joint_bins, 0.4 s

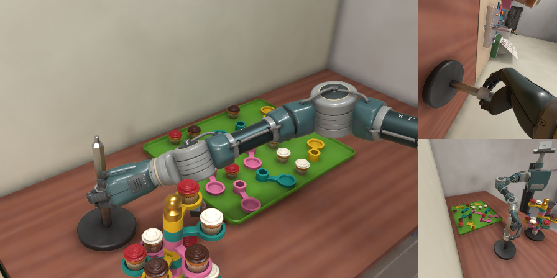R joints 84 44 -97 69 28 -26 -2, 806 -301 120, 66 -57 -49, 66 75 1, 28, tips 15 26 124, 24 68 125, 6 69 125, -10 43 56, -22 42 51. Torso joints 621. Base. Camera 606 466 778, -2 -83 -56, -100 0 4

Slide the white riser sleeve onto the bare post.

97 119 145 111 89 139 150 34 128 128 128 128 128 128 128 128 128 128 128 128 128 128 128 128 128 128 128
